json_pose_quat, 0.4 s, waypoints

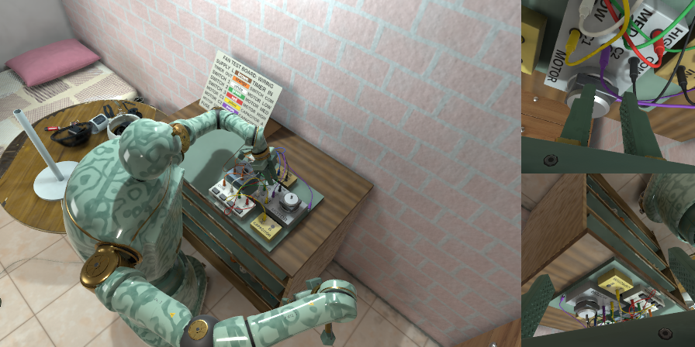R 595 -181 1062, -18 34 -92, -89 -46 0, 110. L 454 293 945, 43 -15 -89, 32 95 0, 25. Base. Camera 455 -512 1948, -4 64 -77, 99 15 7
{"right": {"position": [0.595, -0.181, 1.062], "rotation": [0.101, -0.837, 0.510, 0.171], "gripper": 0.110}, "left": {"position": [0.454, 0.293, 0.945], "rotation": [0.229, 0.159, 0.960, -0.039], "gripper": 0.025}, "base": [0.000, 0.000, 0.000]}

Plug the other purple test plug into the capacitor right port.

{"right": {"position": [0.595, -0.181, 1.061]}, "left": {"position": [0.494, 0.301, 0.968], "rotation": [0.088, -0.069, 0.994, 0.007]}}
